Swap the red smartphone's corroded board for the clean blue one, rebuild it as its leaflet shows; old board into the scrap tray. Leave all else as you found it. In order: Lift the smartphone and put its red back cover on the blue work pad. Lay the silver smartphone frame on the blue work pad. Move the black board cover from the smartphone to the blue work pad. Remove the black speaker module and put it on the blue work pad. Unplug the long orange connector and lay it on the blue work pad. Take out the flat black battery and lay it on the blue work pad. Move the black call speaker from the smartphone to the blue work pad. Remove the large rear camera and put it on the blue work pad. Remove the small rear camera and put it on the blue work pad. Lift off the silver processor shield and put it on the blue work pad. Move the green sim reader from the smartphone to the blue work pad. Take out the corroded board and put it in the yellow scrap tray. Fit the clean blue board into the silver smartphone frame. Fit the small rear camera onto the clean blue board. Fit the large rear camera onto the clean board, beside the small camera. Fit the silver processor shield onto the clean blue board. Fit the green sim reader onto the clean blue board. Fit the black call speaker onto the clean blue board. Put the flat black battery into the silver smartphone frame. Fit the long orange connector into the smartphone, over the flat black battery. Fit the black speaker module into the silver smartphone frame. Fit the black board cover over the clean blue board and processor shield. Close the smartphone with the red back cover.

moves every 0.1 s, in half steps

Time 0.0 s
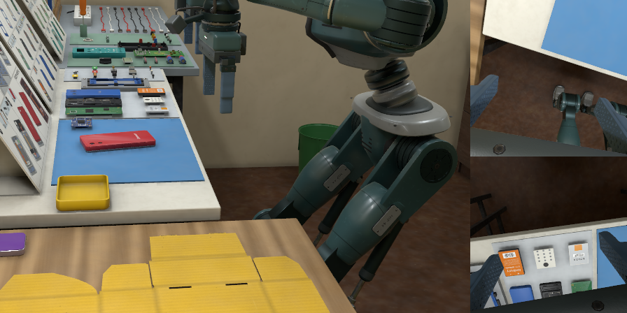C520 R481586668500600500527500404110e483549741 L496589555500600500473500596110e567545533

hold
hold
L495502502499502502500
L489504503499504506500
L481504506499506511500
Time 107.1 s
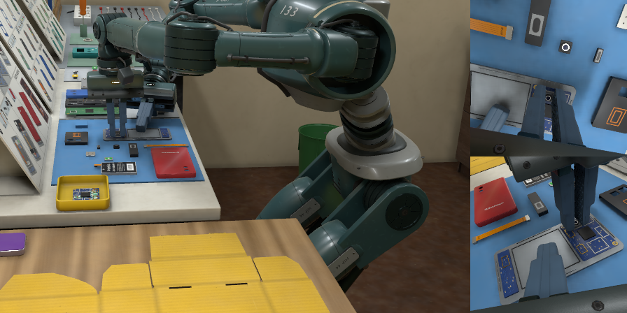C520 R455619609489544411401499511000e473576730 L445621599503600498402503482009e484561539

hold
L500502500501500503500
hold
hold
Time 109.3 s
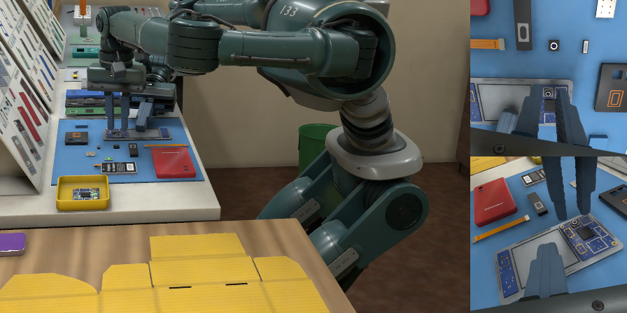C520 R455619609489544411401499511000e473576730 L445617599500600500400500503017e485560536

L496490479500574500500
L497492472500582500500
L496496468500586500500e511498479
L497498466502588501500e511498479
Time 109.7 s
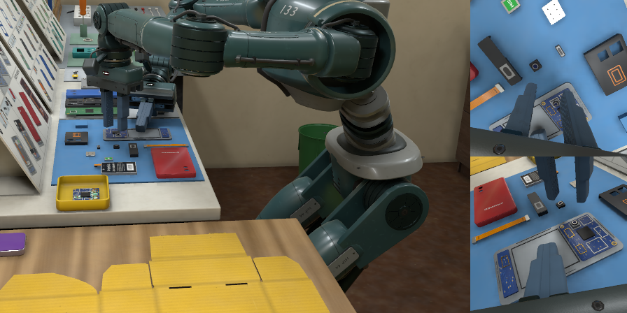C520 R455619609489544411401499511000e473576730 L445615592500600500423500564028e487559532

L496500468502584501500e515498476
L497504472500578500500e509506484
L497504477500568500500e508508486
L497502481500560500500e507506488
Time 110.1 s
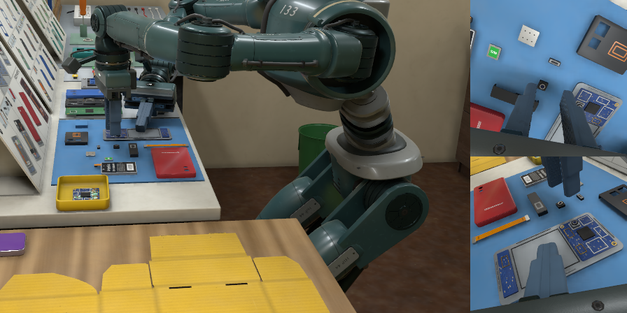C520 R455619609489543411401499511000e473576730 L444615587500600500468500595028e490560528

L497502488500542500500e506500492
L498502495500520500500
hold
hold
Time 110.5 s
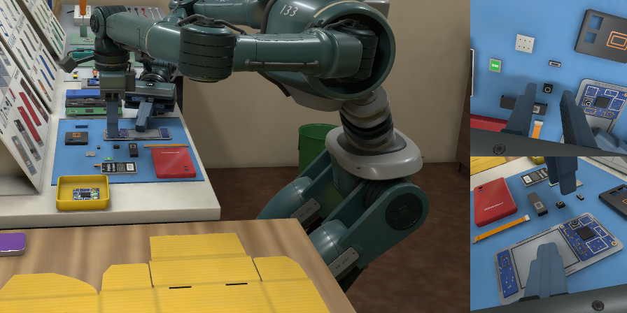C520 R455619609489544411401499511000e473576730 L444615586500600500482500598028e491560527

L497518501499500497488
L499534502
L499536502
L500526500
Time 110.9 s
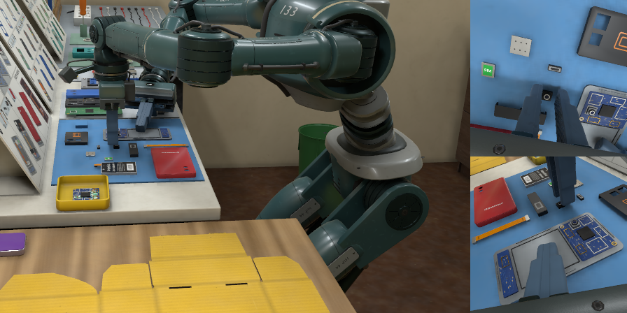C520 R455619609489544411401499511000e473576730 L444621586501600500482500598016e490562528

L498518499
L498510499
L498506499
hold
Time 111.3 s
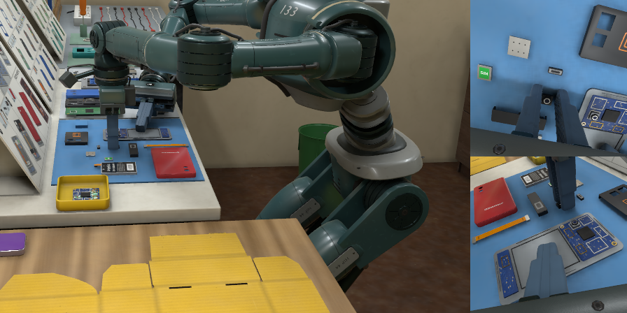C520 R455619609489544411401499511000e473576730 L444622586501600500482500598016e490564527

L498502499
hold
hold
hold
L498502499500500500493
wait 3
L498500499
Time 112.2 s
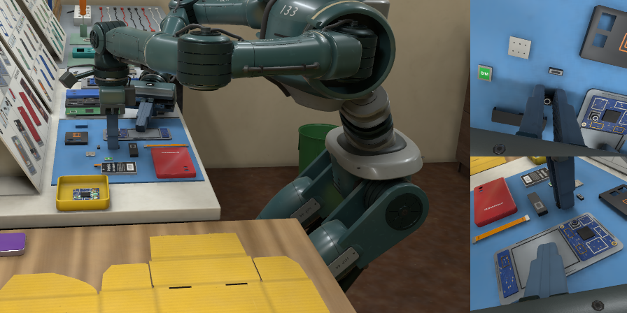C520 R455619609489544411401499511000e473576730 L444622586500600500482500598011e490564527

L497496501
L496484505
L494472513
L486470531
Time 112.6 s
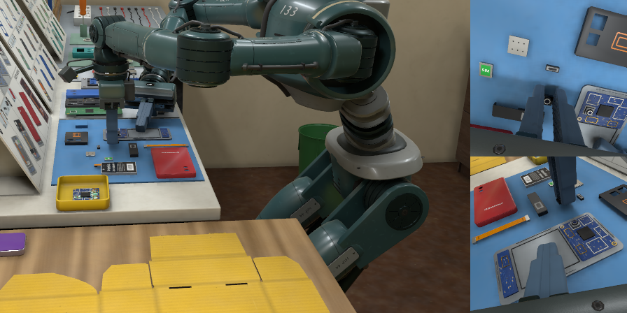C520 R455619609489544411401499511000e473576730 L444619587500600500482500598011e490562528

L477478553
L475496559
L480516546
L488524528
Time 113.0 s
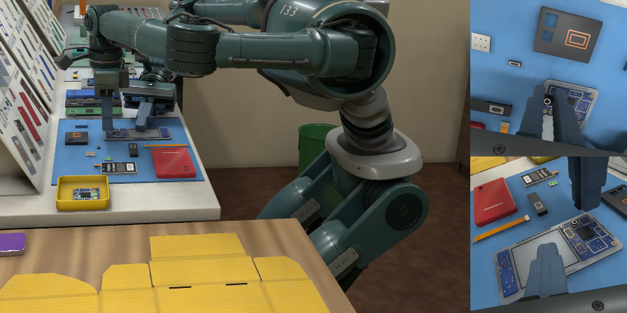C520 R455619609489544411401499511000e473576730 L440617598501600500482500598011e484561538

L493516512
hold
hold
hold
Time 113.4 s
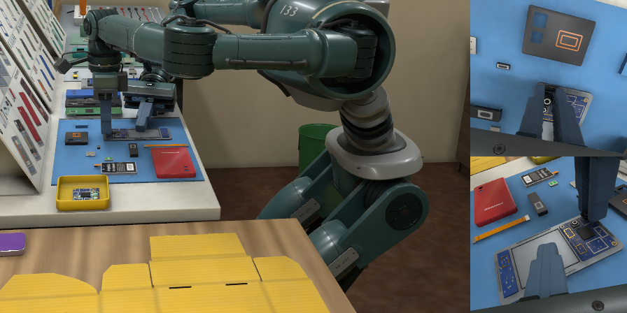C520 R455619609489544411401499511000e473576730 L439619599500600500482500598011e484562540

L503506499493500491500
L506510496488500482500
L503512497491502485500
L499512497
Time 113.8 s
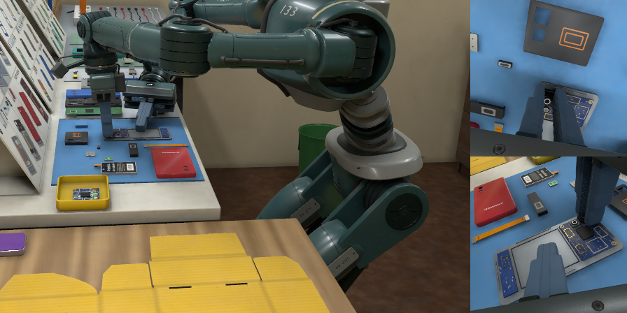C520 R455619609489544411401499511000e473576730 L440621599509599494483507598011e482563544

L493508501
L489504506501498503500
L491506505506498511500
L497504501512500518500
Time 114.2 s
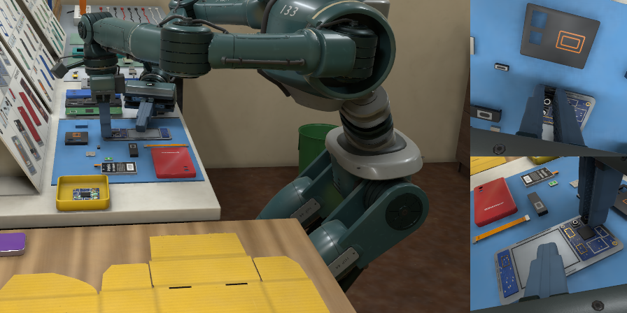C520 R455619609489544411401499511000e473576730 L439621599504600497482504598011e482563544

L498504499511500514500
L499502497
hold
hold
hold
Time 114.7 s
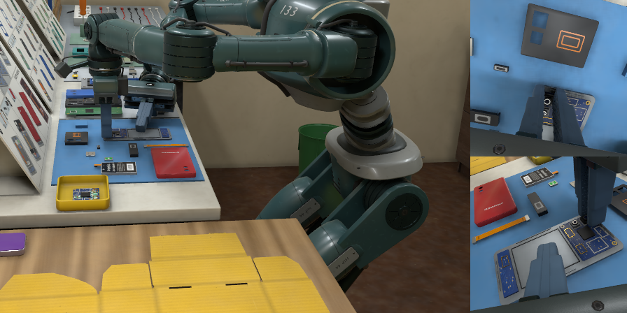C520 R455619609489544411401499511000e473576730 L439621599500600500482500598011e484564539

L500502500500500500504
hold
hold
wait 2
L498498499
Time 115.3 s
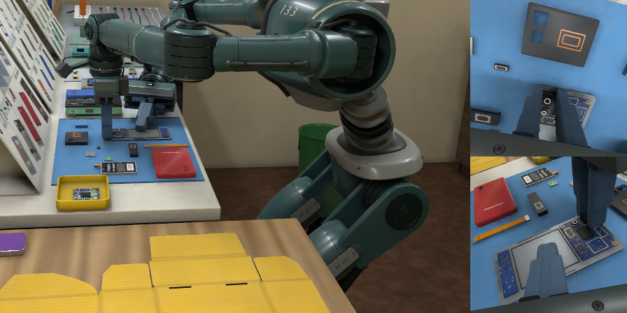C520 R455619609489544411401499511000e473576730 L439621599500600500482500598015e484563539

L498492499
L498488499
L497486497500488500500
L497484492498468499500
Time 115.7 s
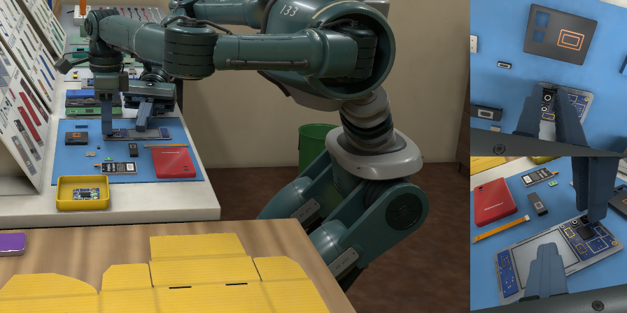C520 R455619609489544411401499511000e473576730 L439619599500600500479500598015e484562539

L495482481498448499519
L493486471500436500500
L492492459501428498500
L489494450501420498500
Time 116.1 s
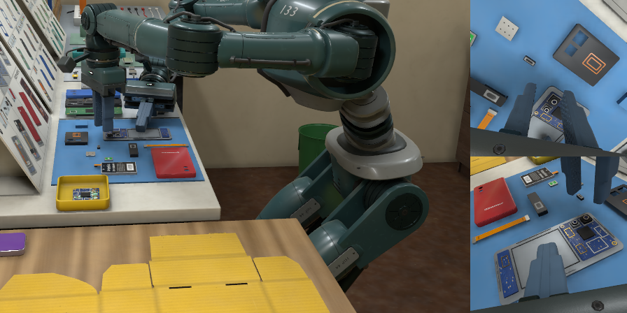C520 R455619609489544411401499511000e473576730 L439616594500600500444500583030e486561535

L489496445500414500500
L490500443498412499500e521490468
L490502448498414499500e518488473
L489502454500422500500
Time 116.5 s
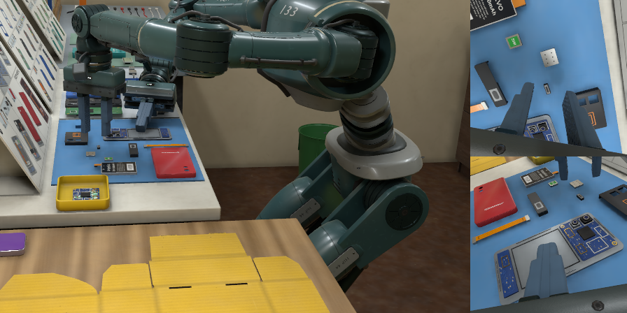C520 R455619609489544411401499511000e473576730 L437615581500600500404500527034e490559529

L491504461500432500500
L493504466499440497500
L496502479499458497500
L498502490500480500500
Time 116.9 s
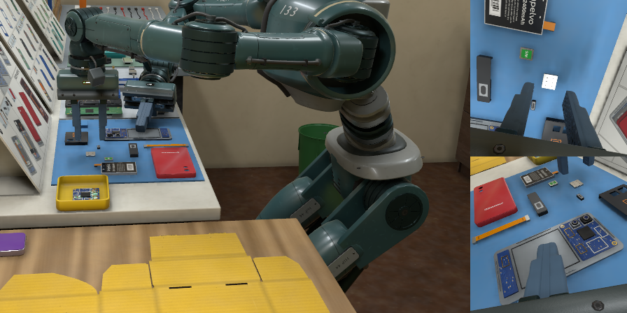C520 R455619609489544411401499511000e473576730 L435615574501600500401501484034e492559526

hold
hold
L498502499
hold
L498510499500500500488
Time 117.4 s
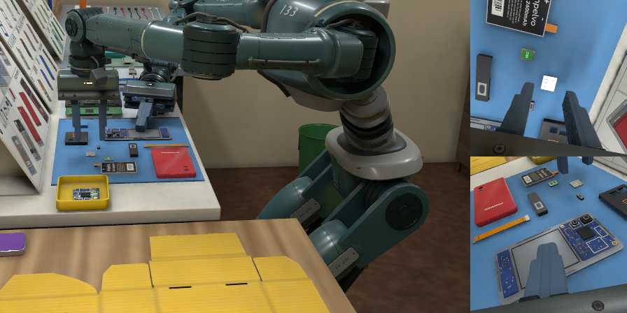C520 R455619609489544411401499511000e473576730 L435615574500600500402500482034e492559526

L497528501
L497536501
L497532501
L498522499
